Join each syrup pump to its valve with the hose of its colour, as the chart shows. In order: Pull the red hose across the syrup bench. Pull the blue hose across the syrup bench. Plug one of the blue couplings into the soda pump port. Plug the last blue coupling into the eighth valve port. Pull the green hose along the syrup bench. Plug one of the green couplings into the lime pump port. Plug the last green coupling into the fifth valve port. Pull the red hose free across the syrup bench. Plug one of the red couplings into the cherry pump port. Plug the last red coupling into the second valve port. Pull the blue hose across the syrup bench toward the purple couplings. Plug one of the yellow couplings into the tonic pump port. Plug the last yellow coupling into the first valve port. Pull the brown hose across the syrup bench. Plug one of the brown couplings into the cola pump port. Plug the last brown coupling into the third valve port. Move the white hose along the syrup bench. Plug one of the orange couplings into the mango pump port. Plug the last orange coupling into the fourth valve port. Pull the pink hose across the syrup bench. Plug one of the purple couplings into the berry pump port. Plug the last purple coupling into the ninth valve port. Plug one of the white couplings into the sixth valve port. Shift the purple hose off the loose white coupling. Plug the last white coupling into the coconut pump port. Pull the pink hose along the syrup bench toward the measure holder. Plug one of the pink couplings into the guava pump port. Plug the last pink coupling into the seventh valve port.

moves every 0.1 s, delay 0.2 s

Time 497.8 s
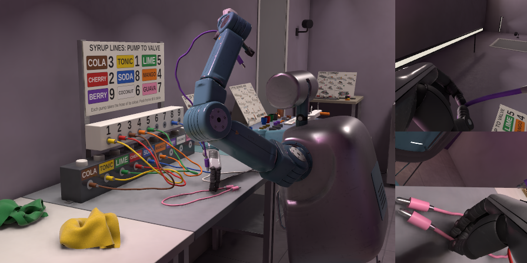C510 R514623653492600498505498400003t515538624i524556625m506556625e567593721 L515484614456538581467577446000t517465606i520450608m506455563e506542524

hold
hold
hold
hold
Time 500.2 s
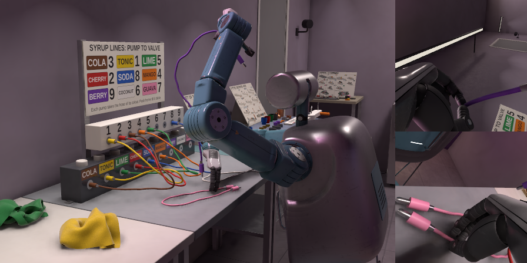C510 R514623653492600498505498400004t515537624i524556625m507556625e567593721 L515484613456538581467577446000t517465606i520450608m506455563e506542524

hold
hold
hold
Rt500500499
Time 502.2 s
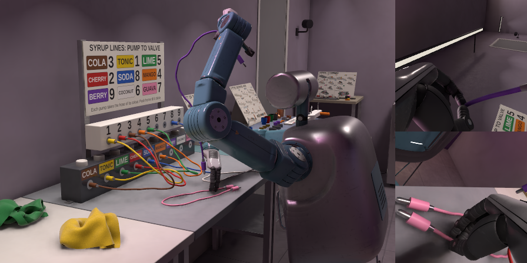C510 R514623653492600498505498400004t515537624i524556625m506556625e567593721 L515484614456538581467577446000t517465606i520450608m506455563e506542524

Rt501507498i499496498m500496498
Rt501510497i499495498m500495498
R504489505499505499500t501506498i500499499m500498498
R508475513498511499500t500496500i500506501m500505500
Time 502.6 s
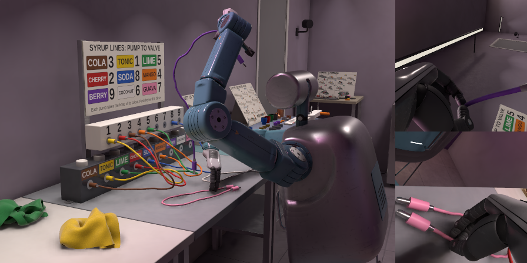C510 R514623652492600498505498400000t515539623i523554625m506555625e567593721 L515484613456538581467577446000t517465606i520450608m506455563e506542524

R514466523497516499500t500489501i500511501m500511501
R520463531497518498500t500487501i500511501m500511501
R523463536497518498500t500491501
R524464538497518498500e542482524
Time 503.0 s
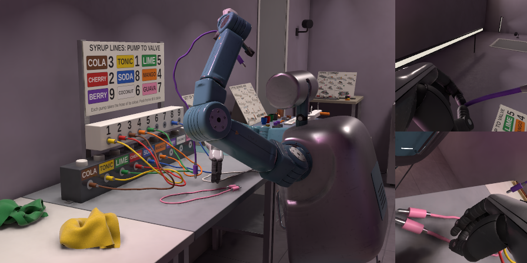C510 R519613659492600496488495401014t515533624i523562625m507562625e576588729 L515484613456538581467577446000t517465606i520450608m506455563e506542524

R525466538497518498500e545482521
R526467538497518499500
R526469539497518499500
R526469540496518499500m500499500
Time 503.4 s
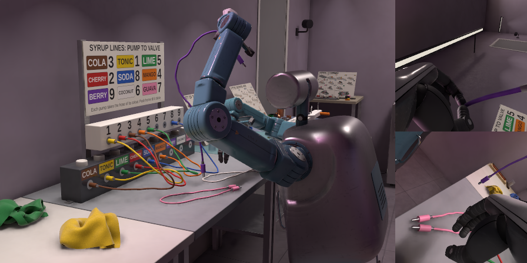C510 R529597676493600493461491408025t515527624i524567626m506567626e595581738 L515484614456538581467577446000t517465606i520450608m506455563e506542524

R526469540496517499500
R526469540497517500500
R526469540498516500500
R526470541498516500500
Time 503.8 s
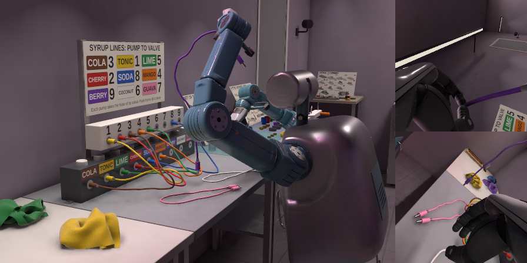C510 R540584693491599490439487422025t515527624i524567626m506566625e614577742 L515484614456538581467577446000t517465606i520450608m506455563e506542524

R526471541497515500500
R526470541497514500500
R526470541498513500500
R525470541499512500500
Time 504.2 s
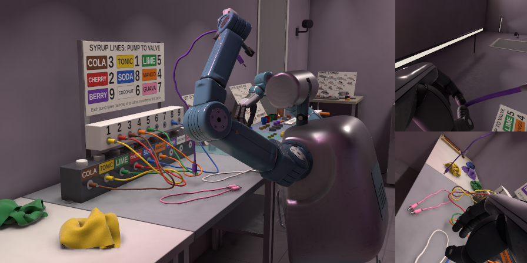C510 R551571710488599488423483439024t515527624i524567626m506566625e628574741 L515484614456538581467577446000t517465606i520450608m506455563e506542524

R523472537499510501500
R520475532499508500500e502491499 Le500500501
R513484520
R504494508
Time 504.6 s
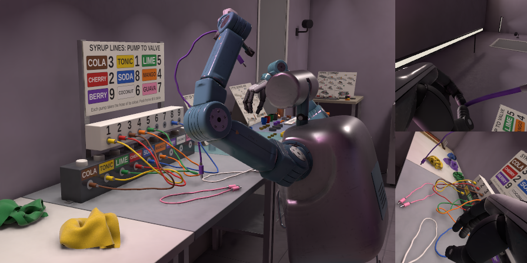C510 R562558727485598487414480453024t515527624i524567626m506566625e632571740 L515484614456538581467577446000t517465606i520450608m506455563e506542524

R499500501501500500500
hold
hold
hold
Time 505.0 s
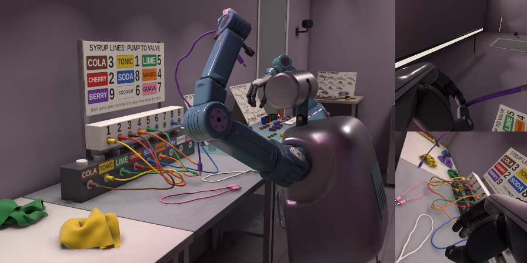C510 R564556730485598488413481455024t515527624i524567626m506566625e631570740 L515484613456538581467577446000t517465606i520450608m506455563e506542524

hold
hold
hold
hold
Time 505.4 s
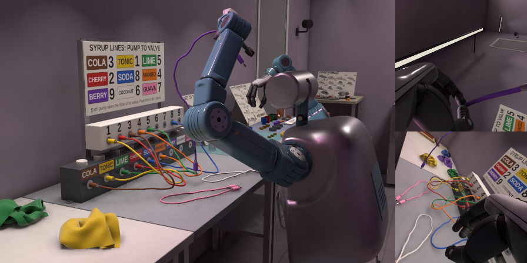C510 R564556730485598488413481455024t515527624i524567626m506566625e631570740 L515484614456538581467577446000t517465606i520450608m506455563e506542524

hold
hold
hold
hold
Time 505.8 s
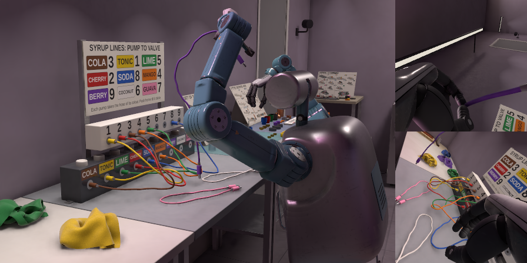C510 R564556730485598488413481455024t515527624i524567626m506566625e631570740 L515484614456538581467577446000t517465606i520450608m506455563e506542524

hold
hold
hold
hold
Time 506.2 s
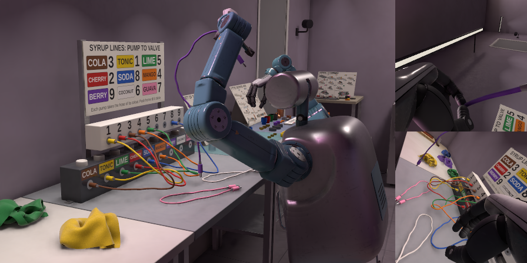C510 R564556730485598488413481455024t515527624i524567626m506566625e631570740 L515484614456538581467577446000t517465606i520450608m506455563e506542524

hold
hold
hold
hold
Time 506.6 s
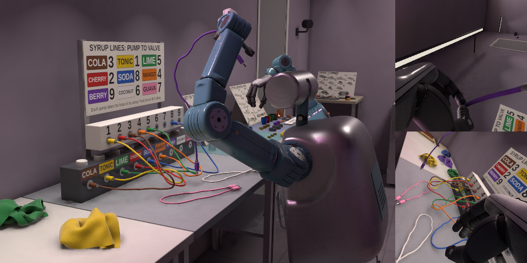C510 R564556730485598488413481455024t515527624i524567626m506566625e631570740 L515484614456538581467577446000t517465606i520450608m506455563e506542524

hold
hold
hold
hold
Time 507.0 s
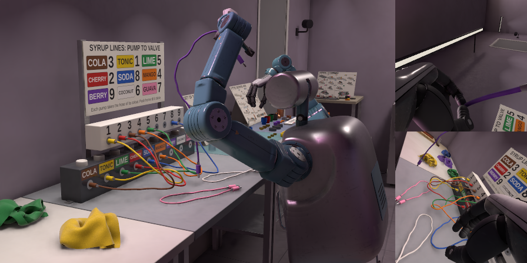C510 R564556730485598488413481455024t515527624i524567626m506566625e631570740 L515484614456538581467577446000t517465606i520450608m506455563e506542524

hold
hold
hold
hold
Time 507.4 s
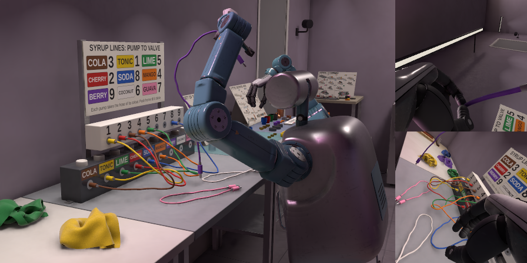C510 R564556730485598488413481455024t515527624i524567626m506566625e631570740 L515484614456538581467577446000t517465606i520450608m506455563e506542524

hold
hold
hold
hold
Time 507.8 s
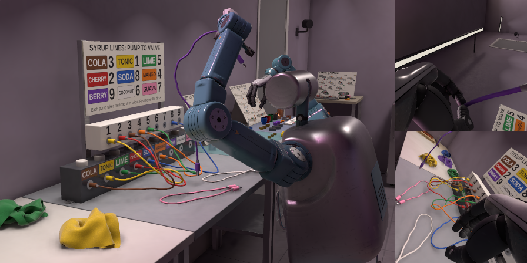C510 R564556730485598488413481455024t515527624i524567626m506566625e631570740 L515484614456538581467577446000t517465606i520450608m506455563e506542524

hold
hold
hold
hold
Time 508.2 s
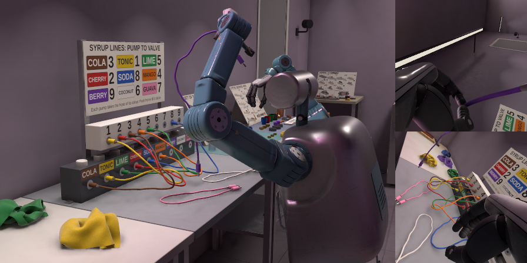C510 R564556730485598488413481455024t515527624i524567626m506566625e631570740 L515484614456538581467577446000t517465606i520450608m506455563e506542524

hold
hold
hold
hold
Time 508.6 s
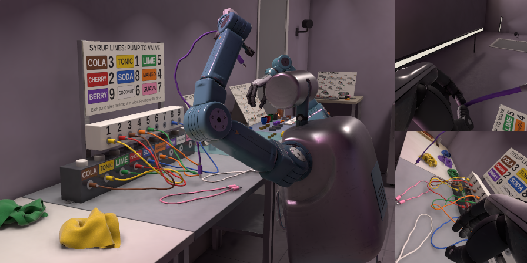C510 R564556730485598488413481455024t515527624i524567626m506566625e631570740 L515484614456538581467577446000t517465606i520450608m506455563e506542524

hold
hold
hold
hold
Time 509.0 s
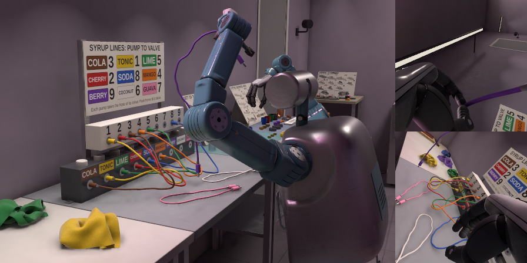C510 R564556730485598488413481455024t515527624i524567626m506566625e631570740 L515484614456538581467577446000t517465606i520450608m506455563e506542524

hold
hold
hold
hold
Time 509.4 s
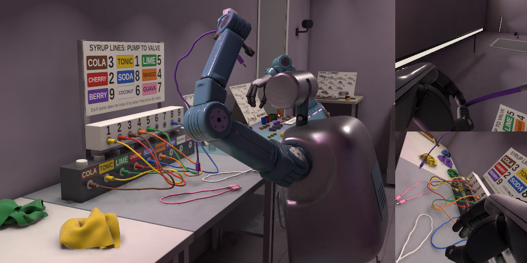C510 R564556730485598488413481455024t515527624i524567626m506566625e631570740 L515484614456538581467577446000t517465606i520450608m506455563e506542524

hold
hold
hold
hold
